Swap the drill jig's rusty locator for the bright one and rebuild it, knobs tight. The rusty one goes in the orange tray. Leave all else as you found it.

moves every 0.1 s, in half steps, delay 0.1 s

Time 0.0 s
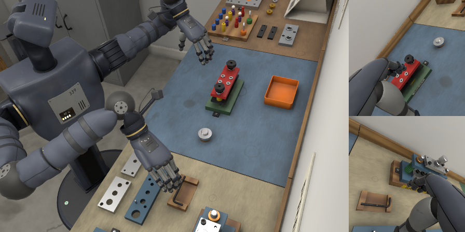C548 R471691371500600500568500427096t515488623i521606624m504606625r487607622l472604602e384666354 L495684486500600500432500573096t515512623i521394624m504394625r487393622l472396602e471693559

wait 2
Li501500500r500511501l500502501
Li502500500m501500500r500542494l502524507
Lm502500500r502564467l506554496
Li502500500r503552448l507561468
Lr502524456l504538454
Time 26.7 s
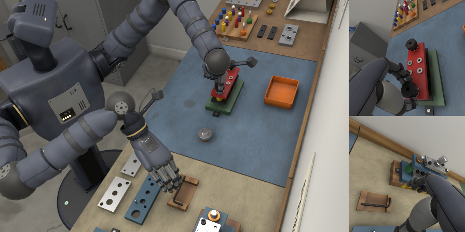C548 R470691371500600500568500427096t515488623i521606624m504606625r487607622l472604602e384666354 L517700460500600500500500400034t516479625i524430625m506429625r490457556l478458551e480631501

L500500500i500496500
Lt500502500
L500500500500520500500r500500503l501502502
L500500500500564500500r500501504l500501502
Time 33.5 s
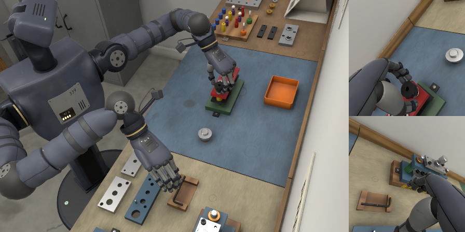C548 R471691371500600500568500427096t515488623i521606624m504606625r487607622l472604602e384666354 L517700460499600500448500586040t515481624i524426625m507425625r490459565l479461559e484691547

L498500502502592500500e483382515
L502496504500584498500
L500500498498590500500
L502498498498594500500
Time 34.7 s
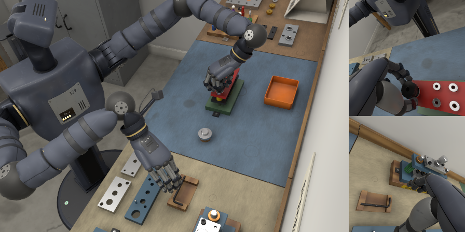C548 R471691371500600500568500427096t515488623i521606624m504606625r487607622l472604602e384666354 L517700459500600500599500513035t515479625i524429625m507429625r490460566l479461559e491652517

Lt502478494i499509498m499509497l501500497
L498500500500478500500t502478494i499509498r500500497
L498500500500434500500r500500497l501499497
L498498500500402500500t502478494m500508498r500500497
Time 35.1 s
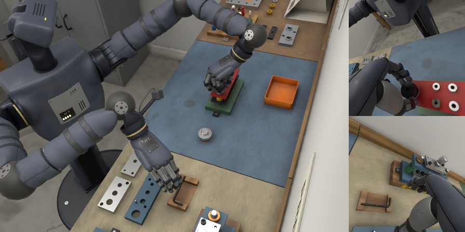C548 R471691371500600500568500427096t515488623i521606624m504606625r487607622l472604602e384666354 L517700460500600500598500519030t515476624i524431625m506431624r490460563l479461557e491652518

L498498502500392500500t502480494i499508498m500507498r500500497l500500498e467530596
L498500500500392500500t503481495m500507498r500500497l500500498
L498500500500396498500t504480495i499509498m500508497l500500498
L500500502500402498500t504479494i499510498m500509497r500499498l500499498
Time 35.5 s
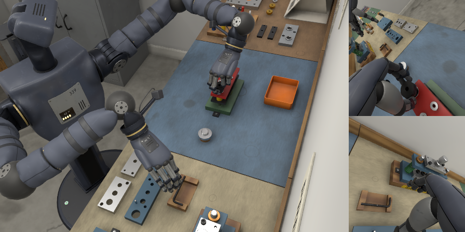C548 R470691371500600500568500427096t515488623i521606624m504606625r487607622l472604602e384666354 L517700460500600501548499588030t514476624i524431625m506430625r490460559l479460553e483662542

L500500500500408500500
L498500500500414500500t504481494m500509497r500499499l500499499e505618522
L498500498500410498500r499499499l500499499
L500500498500402498500
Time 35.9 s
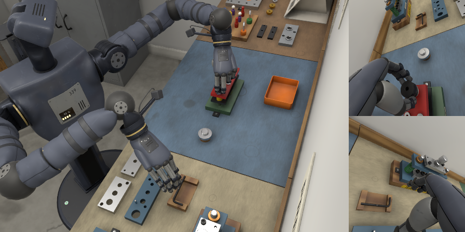C548 R470691371500600500568500427096t515488623i521606624m504606625r487607622l472604602e384667354 L517700460499600500490500600030t514475624i524430625m506430625r490459557l479459552e482679549

L500500500500398500500
L498498500502398500500t503480495i498509498m500507498r500499499
L498498500502398498500e476342509
L500500502502400498500
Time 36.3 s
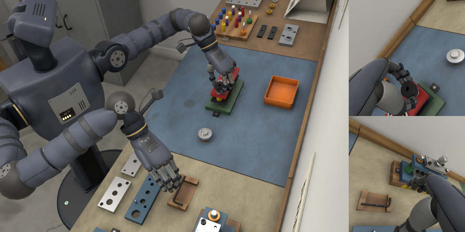C548 R471691371500600500568500427096t515488623i521606624m504606625r487607622l472604602e384666354 L517700460500600500418500558030t516476624i524430625m506431624r490458556l478459551e480672549

L500500500500400500500
L500500500500396500500t500482495i499511497r500499500
L500500498500402500500
L500496498498442500500
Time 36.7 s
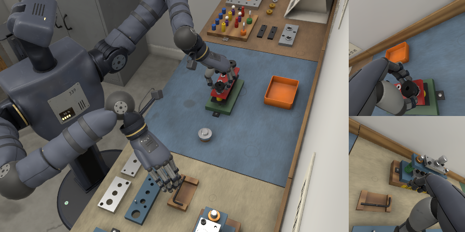C548 R470691371500600500568500427096t515488623i521606624m504606625r487607622l472604602e384666354 L517700460500600501400500494030t517475624i523429625m506430625r490458556l478459551e478647538

L500494500498480500500
L500494504t501486497i499509498m500507498
L500496502t501489497i499507498m500505498
hold
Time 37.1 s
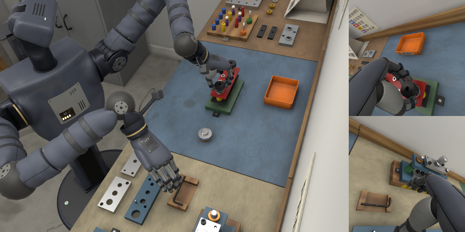C548 R471691371500600500568500427096t515488623i521606624m504606625r487607622l472604602e384666354 L517699460500600500405500468030t515475624i524430625m506430625r490457556l478459551e477639530

hold
L500486498500502500500
L500476494500504500500
L501482476500512500500
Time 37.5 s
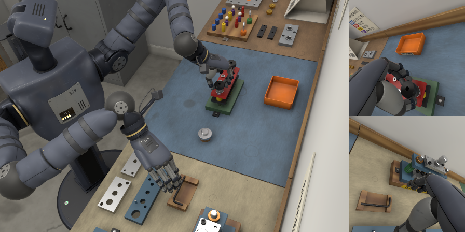C548 R471691371500600500568500427096t515488623i521606624m504606625r487607622l472604602e384666354 L517698459500600500405500468031t515476624i524430625m506430624r490457556l478459551e477639530

L504496454500520500500
L509514434500530500500
L510528422500534500500
L510536420500536500500t502485497i499507499m500506499
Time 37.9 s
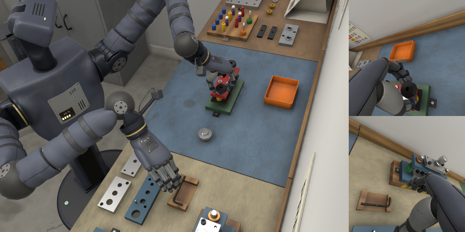C548 R470691371500600500568500427096t515488623i521606624m504606625r487607622l472604602e384666354 L518697450500600500402500483031t515476624i524430625m506430624r490457556l478459551e478636525

L510538420498538500500t502483496i499508498m500507498
L508542418498538500500t502481496i499510498m500508498
L510548418498536498500
L510552420498536498500t501481495i499512497m500510497
